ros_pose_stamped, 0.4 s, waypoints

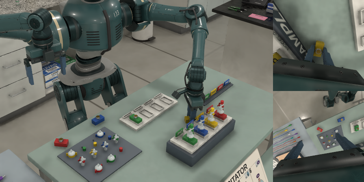R 320 -358 289, 0 0 -100, 0 100 0, 110. L 542 155 22, -1 0 -100, -89 45 1, 28. Base. Camera 1382 -754 946, -67 50 -55, 59 81 1
right_pose: {position: {x: 0.3202, y: -0.3582, z: 0.2895}, orientation: {x: 0.000, y: -1.000, z: 0.001, w: 0.000}}
right_gripper: {position: 0.1100}
left_pose: {position: {x: 0.5423, y: 0.1547, z: 0.0221}, orientation: {x: 0.523, y: -0.852, z: 0.000, w: 0.005}}
left_gripper: {position: 0.0278}
base: {forward: 0.0000, left: 0.0000, turn_left: 0.000}

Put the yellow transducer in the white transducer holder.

right_pose: {position: {x: 0.3203, y: -0.3582, z: 0.2894}, orientation: {x: 0.000, y: -1.000, z: 0.001, w: 0.000}}
left_pose: {position: {x: 0.5413, y: 0.1542, z: 0.0261}, orientation: {x: 0.519, y: -0.855, z: 0.000, w: 0.005}}
left_gripper: {position: 0.0238}
base: {forward: -0.0002, left: 0.0001, turn_left: 0.000}
